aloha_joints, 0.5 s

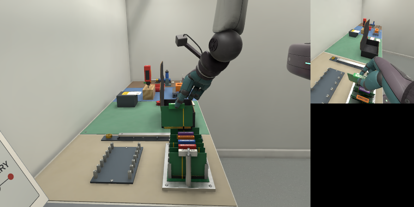R joints -14 45 0 128 72 -43 36, 463 -30 193, 50 5 -87, 7 -100 -3, 0, tips 15 37 124, 16 59 125, 6 45 62, -10 43 56, -22 41 51. Torso joints 906. Base. Camera 410 644 385, 18 -95 -27, -98 -17 -3
[-0.244, 0.789, 0.004, 2.242, 1.261, -0.749, 0.635, 0.00, 0.015, 0.037, 0.124, 0.016, 0.059, 0.125, 0.006, 0.045, 0.062, -0.010, 0.043, 0.056, -0.022, 0.041, 0.051, 0.906, 0.000, 0.000, 0.000]

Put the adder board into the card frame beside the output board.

[-0.194, 0.955, -0.002, 2.263, 1.042, -0.818, 0.875, 0.00, 0.016, 0.048, 0.121, 0.018, 0.048, 0.121, 0.006, 0.045, 0.062, -0.010, 0.043, 0.056, -0.021, 0.041, 0.051, 0.906, 0.000, 0.000, 0.000]
